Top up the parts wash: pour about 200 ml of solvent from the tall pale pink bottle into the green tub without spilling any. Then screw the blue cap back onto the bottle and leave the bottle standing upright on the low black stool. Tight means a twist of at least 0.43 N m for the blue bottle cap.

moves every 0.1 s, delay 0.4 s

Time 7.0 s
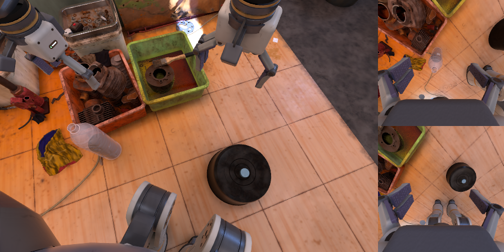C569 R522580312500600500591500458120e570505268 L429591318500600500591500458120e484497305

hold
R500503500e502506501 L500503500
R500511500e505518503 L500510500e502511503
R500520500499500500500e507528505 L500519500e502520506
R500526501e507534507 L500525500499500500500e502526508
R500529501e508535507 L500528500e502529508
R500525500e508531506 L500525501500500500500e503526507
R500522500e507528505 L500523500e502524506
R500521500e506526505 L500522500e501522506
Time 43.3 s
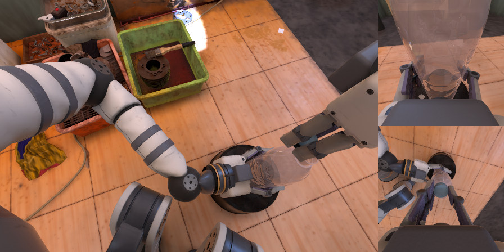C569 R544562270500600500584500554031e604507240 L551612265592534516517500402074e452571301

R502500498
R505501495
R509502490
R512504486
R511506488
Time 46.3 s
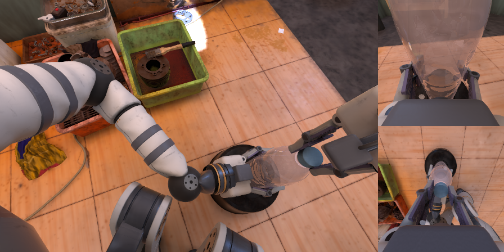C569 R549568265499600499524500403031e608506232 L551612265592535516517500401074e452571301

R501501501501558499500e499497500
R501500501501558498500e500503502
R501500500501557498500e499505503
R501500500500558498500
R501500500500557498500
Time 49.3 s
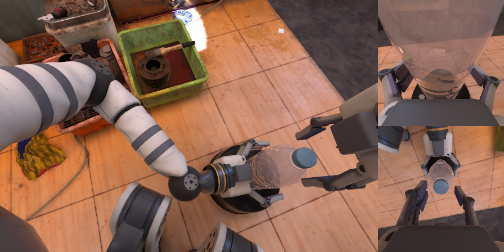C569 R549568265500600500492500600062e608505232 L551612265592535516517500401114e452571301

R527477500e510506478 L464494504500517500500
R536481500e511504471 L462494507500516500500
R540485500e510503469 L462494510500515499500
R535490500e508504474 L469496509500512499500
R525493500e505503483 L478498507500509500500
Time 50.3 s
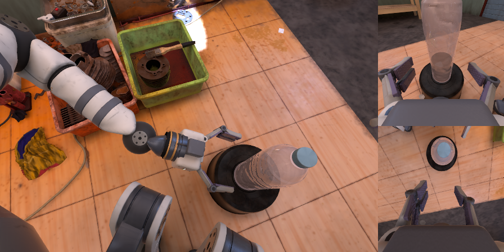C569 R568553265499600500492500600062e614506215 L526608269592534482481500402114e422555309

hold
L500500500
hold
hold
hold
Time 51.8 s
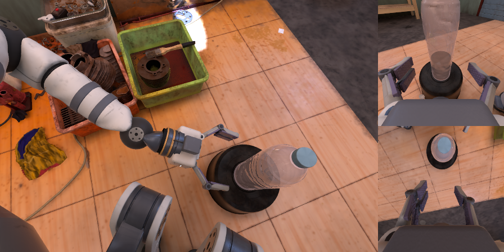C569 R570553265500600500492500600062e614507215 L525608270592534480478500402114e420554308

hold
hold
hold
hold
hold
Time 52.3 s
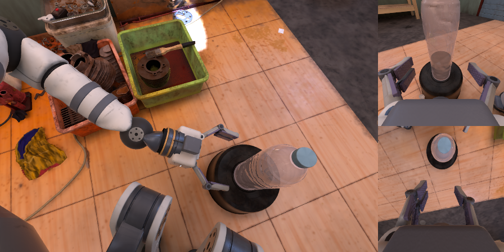C569 R570553265500600500492500600062e614507215 L525608270592534480478500402114e420554308

done
